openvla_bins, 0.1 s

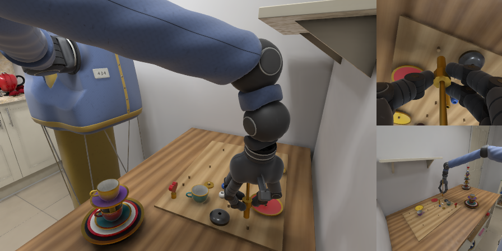R 157 193 526, 8 77 64, -99 -2 14, 13, tips 0 -18 176, 15 18 177, -15 19 177. Base. Camera 475, -1 -94 -35

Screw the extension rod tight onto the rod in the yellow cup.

116 122 127 127 116 123 0 128 128 128 128 128 128 128 128 128 128 128 128
